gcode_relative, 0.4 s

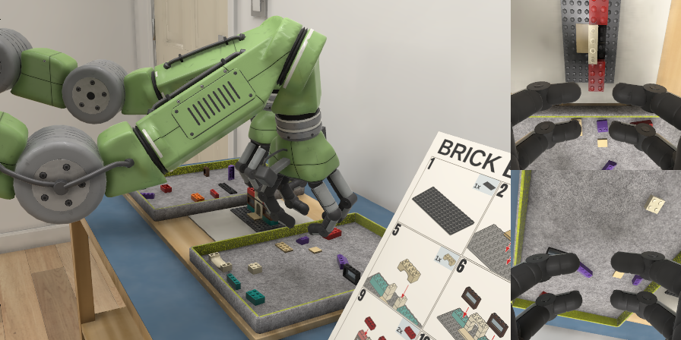R 524 -230 101, 21 11 -97, -42 91 1, 24, tips 18 -20 131, 18 20 131, -18 20 131, -18 -20 131. L 569 -48 85, 0 0 -100, 100 0 0, 24, tips 19 20 131, 18 -20 130, -18 -20 130, -18 19 130. Base. Camera 113 -865 425, 43 85 -31, 89 -45 1

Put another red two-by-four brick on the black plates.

T1 G91 G1 X0.8 Y-0.4 Z0.2 A0.0 B0.0 C-0.2 S24.5
T1 M100 (thumb) 0.0 -1.5 0.0
T1 M100 (index) 0.0 1.5 -0.4
T1 M100 (middle) 0.0 1.8 -0.7
T1 M100 (ring) 0.0 -1.4 -0.2
T2 G91 G1 X-0.5 Y0.7 Z1.1 A0.0 B0.0 C0.2 S23.6
